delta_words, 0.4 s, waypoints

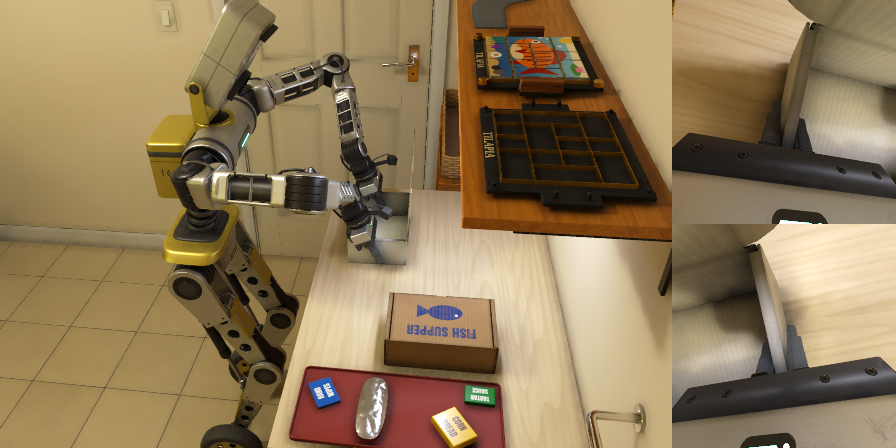R 80 1037 1318, 42 90 -6, -13 0 -99, 10. L 109 1036 1546, 43 90 -6, -12 0 -99, 9. Base. Camera 1060, -2 57 82, 100 4 0

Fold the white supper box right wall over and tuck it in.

R right 1 down 20 away 1 tipright 1 close 1 L left 2 down 19 away 2 tipright 1 close 1 B500500500
